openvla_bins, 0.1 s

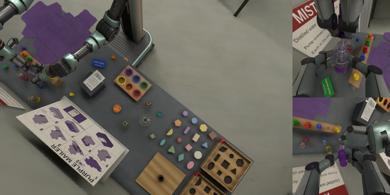R -623 -154 1052, 25 49 84, 86 29 -42, 12, tips 0 -14 144, 12 15 146, -12 16 146. L -598 -117 1111, -83 10 55, 19 -88 45, 30, tips 0 24 144, 12 -24 146, -12 -24 146. Base. Camera 1303, 0 -17 -99

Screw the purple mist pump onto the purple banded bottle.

128 130 130 128 128 128 1 128 128 128 128 128 128 128 128 128 128 128 128 128 128 128 32 128 128 128 128 128 128 128 128 128 128 128 128
